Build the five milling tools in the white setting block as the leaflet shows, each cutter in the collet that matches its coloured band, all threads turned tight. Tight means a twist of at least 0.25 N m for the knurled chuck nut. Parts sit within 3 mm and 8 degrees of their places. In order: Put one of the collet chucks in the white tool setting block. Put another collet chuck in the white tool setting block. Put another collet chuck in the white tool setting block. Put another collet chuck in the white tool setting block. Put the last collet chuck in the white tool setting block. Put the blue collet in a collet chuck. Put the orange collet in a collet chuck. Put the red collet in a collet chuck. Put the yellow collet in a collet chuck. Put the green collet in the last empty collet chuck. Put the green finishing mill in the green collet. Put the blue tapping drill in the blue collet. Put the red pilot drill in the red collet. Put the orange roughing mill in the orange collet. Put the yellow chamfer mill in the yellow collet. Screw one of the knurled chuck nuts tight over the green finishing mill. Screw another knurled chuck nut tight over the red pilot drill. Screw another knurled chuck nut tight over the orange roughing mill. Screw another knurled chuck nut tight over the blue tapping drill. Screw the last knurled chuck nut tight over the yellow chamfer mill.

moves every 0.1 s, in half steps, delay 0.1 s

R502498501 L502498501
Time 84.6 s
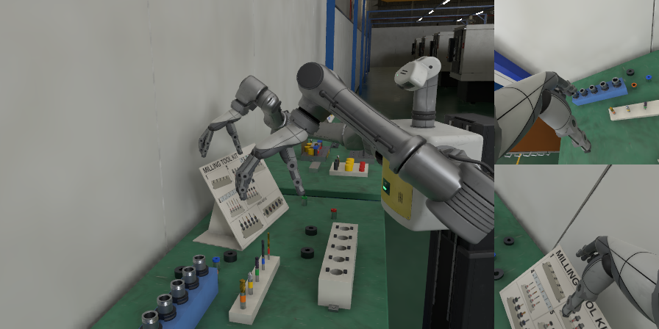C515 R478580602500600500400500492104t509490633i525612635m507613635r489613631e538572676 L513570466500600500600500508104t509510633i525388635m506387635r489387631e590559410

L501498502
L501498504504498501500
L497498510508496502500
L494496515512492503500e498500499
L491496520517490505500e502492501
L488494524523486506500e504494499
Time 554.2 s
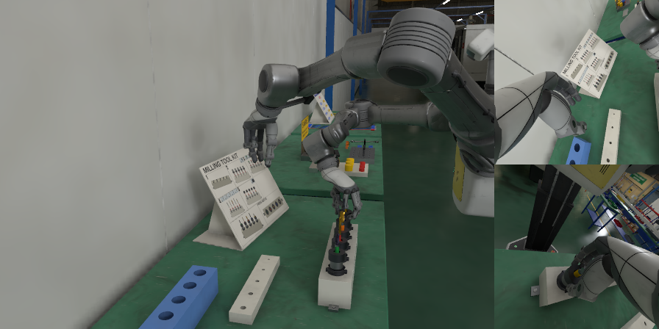C515 R575623567500600500576500435038t514524633i526579635m507578635r489544569e602558650 L510567520500600500543500410045t514480634i526419636m507419635r489457571e570500426

R502498499500386500500t500500501e437500416
R504498499502388501500t501514498i499492499m500494499r499500500
R504496501502450501500t502527493i498486497m500488497r500500497
R504496501502540501500t503531490i498484496m500486495e515502522
R503498505502596501500t502526492i498486497m500489496r500500497
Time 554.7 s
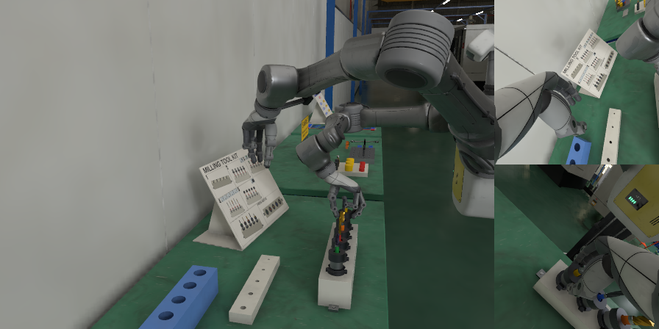C515 R575623566500600500598500480034t515526634i526577635m507576635r489544568e595559639 L509567519500600500543500410045t514480634i526419636m507419635r489457571e570499426

R503498503500610500500t502522494i499487497m500490497r500500497e555494576
R504498501500612500500t501510498i499494499m500495499r500500499
R504498501499610502500t500499500i500501500m500500501r500500502
R504496501498548501500m500501500
R504498501498460501500i499502500m500501500e477506476
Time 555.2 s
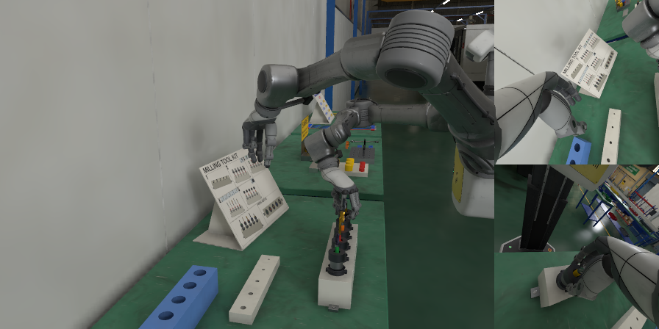C515 R575623567500600501551501414037t514524634i526578635m507576635r489543568e608557656 L510567520500600500543500410045t514480634i526419636m507419635r489457571e570500426

R502500499498404499500t500501500m500501500
R501498496500388500500i500499500r500500503
R503498497502386501500t500503500m500499500e436500413
R504498499502388501500t501511498i500494499m500495499r500500501
R504498501502452499500t502519495i499491498m500491497r500500497
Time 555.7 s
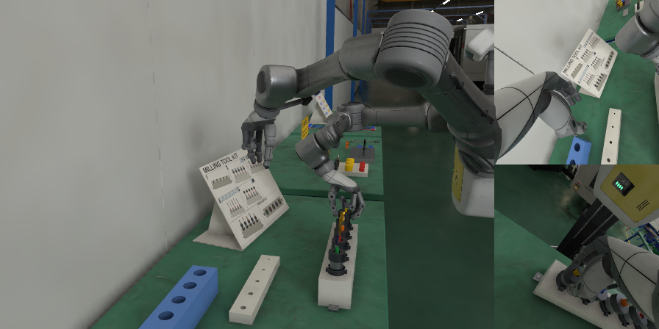C515 R575623566500600499599500490036t514526634i526579636m507577635r489544571e593558637 L509567520500600500543500410045t514480634i526419636m507419635r489457571e570499426

R503498503502540499500t502519495i499490498e513502520
R503498505502594501500t501518496m500493498r500500497
R505498505499610502500t501514497i499492499m500494499r500500497e558498579
R505498503499614502500t500506499i499496500m500498500r500500499
R506498502500612500500t500500499i500501500m500500499r500500502e567490575
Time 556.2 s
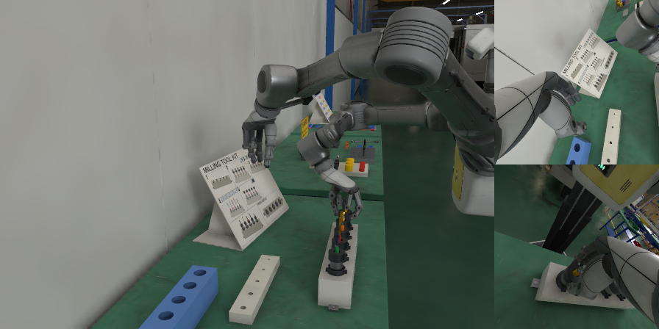C515 R574623566500600501569501428034t515526634i526577636m507575635r489544566e604558651 L509567520500600500543500410045t514480634i526419636m507419635r489457571e570499426

R504498501498548499500t500500499m500501500
R504498501498460499500t500501500i500502500
R502498499498404499500t500501500m500501500e441510433
R501500496500388500500t500499500i499499500r500500503
R502500499500386500500t500502500e436498413
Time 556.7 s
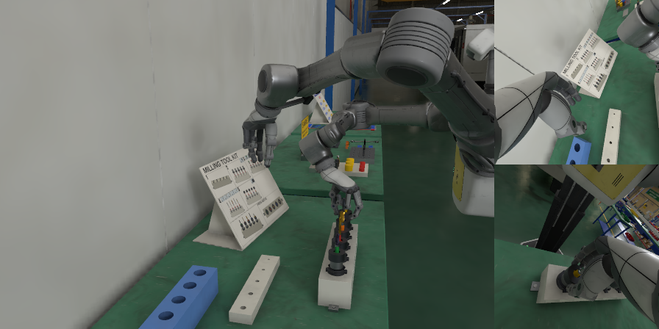C515 R575623566500600500587500451038t514524634i526579636m507578635r489543569e599558645 L509567520500600500543500410045t514480634i526419636m507419635r489457571e570499426

R504498501502388501500t501511498i499494499m500495499r500500501
R504496501502450501500t502522495i499488498m500490498r500500497
R504498501502538501500t502528492i499485497m500486496
R503498505502596501500t502524493i499487497m500488496r500500497e543502565
R505498505500612500500t501520495i499489498m500490497r500500497
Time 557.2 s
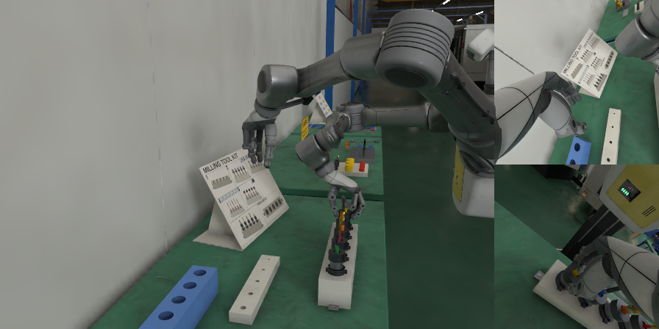C515 R575623566500600501592500462033t515527634i526577636m507575635r489543568e597559643 L509567520500600500543500410045t514480634i526419636m507419635r489457571e570499427

R505498503500612500500t501509498i499495499m500496499r500500499e564490581
R503498503500610500500t500500499i500501500m500501500r500500502
R506498502498548499500t500499500
R506498502498460501500i500501500m500501500
R502500499498404501500i500501500m500501500e441510433
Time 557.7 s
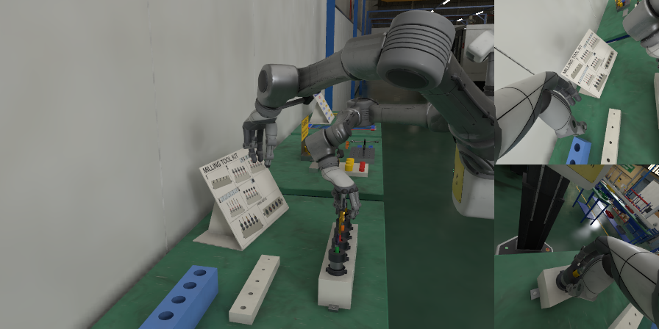C515 R575623567500600500562501421037t514524634i526578636m507577635r489544569e606558653 L510567520500600500543500410045t514480634i526419636m507419635r489457571e570500426

R501500498500388500500t500500501i499499500r500500502
R502500499502386499500t500503500i499498500m500499500
R504498499502388501500t501511498i499493499m500494499r500501500e444498415
R504496501502418501500t502519495i499489498m500491498r500500497
R503498503502462501500t501519495m500491497
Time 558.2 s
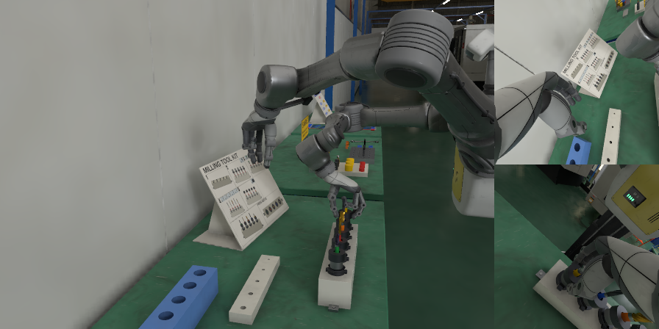C515 R575623566500600499600500502035t514526634i526578636m507576635r489544569e592558635 L509567520500600500543500410045t514480634i526419636m507419635r489457571e570500426

R503498503t501517496m500492498r500500497
Rt500509498i499493499m500495499r500500497
Rt500509498m500496499r500500497
R502498501500532500500t500508498i500494499r500501497
R501498502500578500500t500508499r500501497
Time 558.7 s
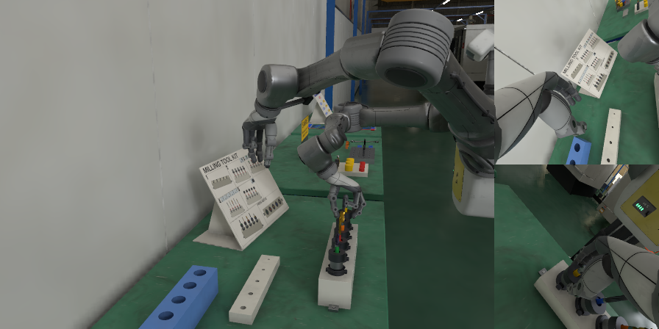C515 R575623566500600500600500498035t514525634i526577636m507576635r489544564e592558635 L509567520500600500543500410045t514480634i526419636m507419635r489457571e570500426

R503498503500604500500t500507499i499495499m500497499e547502572
R503498503499612502500t500507499i499496499r500501498
R503498503499614502500t500503500i500498500m500499500r500501500e566494581
R504498501498612499500t500501500i500501500m500501500r500500501
R504498501498548499500t500500499i500501500
